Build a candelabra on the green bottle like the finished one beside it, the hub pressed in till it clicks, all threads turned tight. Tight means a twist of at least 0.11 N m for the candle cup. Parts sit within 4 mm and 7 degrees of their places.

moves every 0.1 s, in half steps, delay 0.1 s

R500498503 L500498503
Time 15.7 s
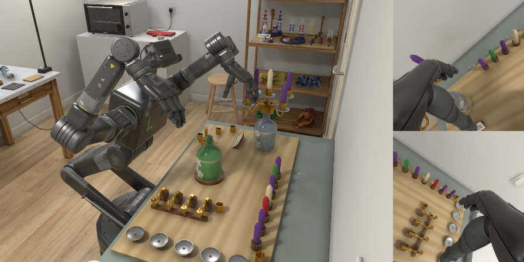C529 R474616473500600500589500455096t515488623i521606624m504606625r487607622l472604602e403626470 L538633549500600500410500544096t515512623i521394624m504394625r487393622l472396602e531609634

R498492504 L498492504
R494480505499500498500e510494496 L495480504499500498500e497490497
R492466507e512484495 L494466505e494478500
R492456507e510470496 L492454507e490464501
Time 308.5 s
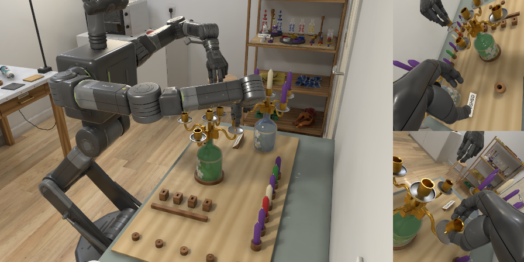C529 R532637508495598521503479598020t515527624i524561625m506562625r490543556l478541551e461601468 L516633589500600500468500595045t515484624i524424625m506423625r490460566l478461559e474593680

R497502500497500497500
R497504500493500495500
R496506498492500494500
R494504500493500495500
R494504500
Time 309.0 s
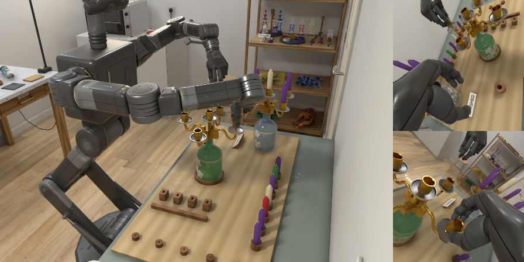C529 R532638508498599517502483599020t515527624i524561625m506562625r490543556l478541551e460601466 L516633589500600500468500595045t515484624i524424625m506423625r490460566l478461559e474593680

R497504500
R497506500
R497506500
R496506498
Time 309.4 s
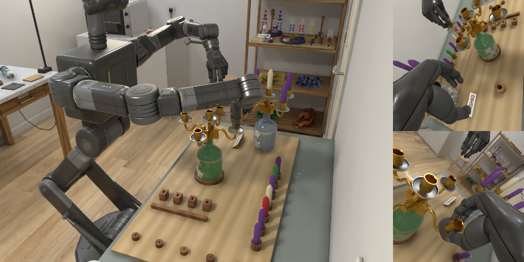C529 R531639508499599516502484599020t515527624i524561625m506562625r490543556l478541551e460602466 L516633589500600500468500595045t515484624i524424625m506423625r490460566l478461559e474593680

R496504498
hold
hold
R496498498499520498500t502517495i498492497m500491496
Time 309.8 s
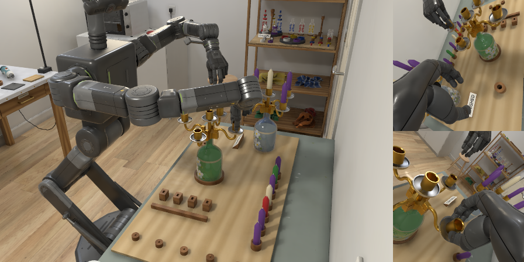C529 R531640508499599516502484599020t515527624i524561625m506562625r490543556l478541551e460602466 L516633589500600500468500595045t515484624i524424625m506423625r490460566l478461559e474593680

R496498498497542500500e460490445
R495498497496566501500
R495498497496582501500
R496500498496588501500e440448443
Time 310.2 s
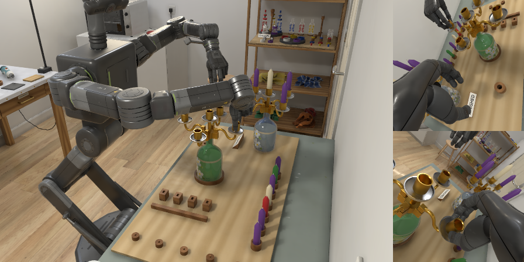C529 R531640508503599513533487593019t515527624i524561625m507562625r490543556l478541551e450599453 L516633589500600500468500595045t515484624i524424625m506423625r490460566l478461559e474593680

R496500501497584500500
R496500501497580500500
R496500501498572501500e478398514
R496500501498566501500
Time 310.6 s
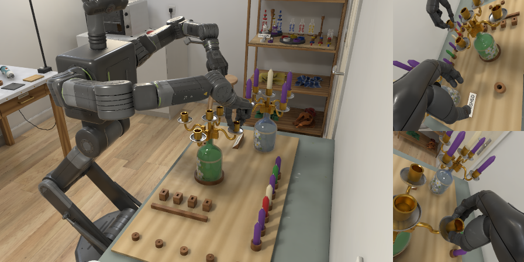C529 R531640508508599507578489561019t515527624i524561625m507562625r490543556l478541551e443583450 L516633589500600500468500595045t515484624i524424625m506423625r490460566l478461559e474593680

R496500501496564501500e498400549
R494500500496566501500e505432546
R496500501496570501500e516474534
R496500501496574501500e525494531
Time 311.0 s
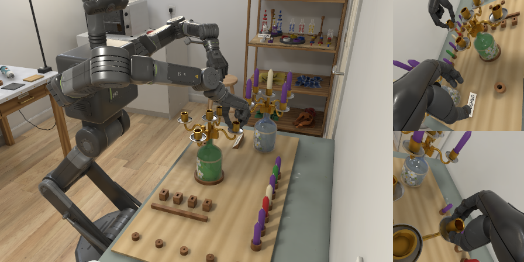C529 R531640508509600502597491522019t514528624i524561625m507563625r490543556l478541551e443569458 L516633589500600500468500595045t515484624i524424625m506423625r490460566l478461559e474593680

R497500503496582501500
R497500503494596502500t505516496i499492498m499490496
R498500504491608502500e564500592
R498500504491614502500
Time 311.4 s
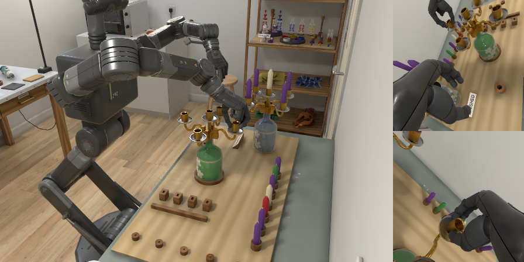C529 R531640508506600494593492465019t515528624i524562625m507563625r490543556l478541551e452568470 L516633588500600500468500595045t515484624i524424625m506423625r490460566l478461559e474593680

R500500503493614501500
R500498503493616501500e566550607
R500498503494612502500t501516495i498490497e567588593
R500498500494602502500e560608581
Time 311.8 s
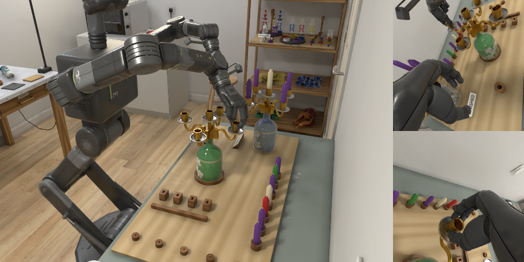C529 R532640508498599488542490410019t517528624i524562625m506562625r490543556l478541551e464577489 L516633589500600500468500595045t515484624i524424625m506423625r490460566l478461559e474593680

R497500497495592504500
R495498497495562504500
Rt501518495i498493498
hold
